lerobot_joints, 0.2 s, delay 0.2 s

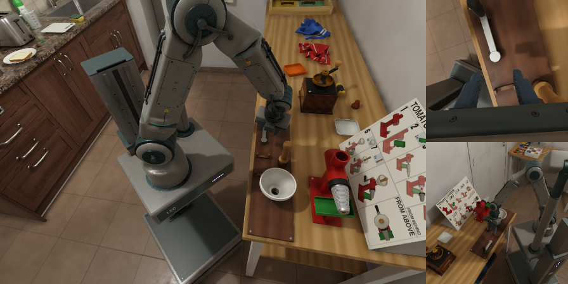R joints -54 20 13 128 29 29 102, 161 395 939, -25 22 -94, 86 49 -11, 46. Torso joints 531. Base. Camera 525 -91 1571, -55 34 -76, 60 80 -8
{"j1.pos": -54.2, "j2.pos": 20.1, "j3.pos": 13.1, "j4.pos": 128.5, "j5.pos": 29.5, "j6.pos": 29.2, "j7.pos": 102.3, "grip.pos": 42, "t1.pos": 531.4, "forward.pos": 0.0, "left.pos": 0.0, "turn_left.pos": 0.0}

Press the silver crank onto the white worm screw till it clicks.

{"j1.pos": -65.7, "j2.pos": 25.1, "j3.pos": 9.1, "j4.pos": 128.6, "j5.pos": 17.6, "j6.pos": 21.5, "j7.pos": 106.7, "grip.pos": 42, "t1.pos": 531.4, "forward.pos": 0.0, "left.pos": 0.0, "turn_left.pos": 0.0}
